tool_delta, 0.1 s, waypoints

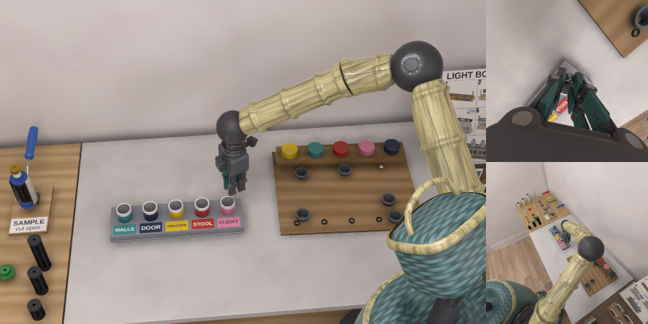R -29 1431 1179, 1 100 -1, 48 -1 -88, 15. Base. Camera 1551, 0 75 66, 100 0 0

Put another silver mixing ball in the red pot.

R428482499500500531497 B500500500
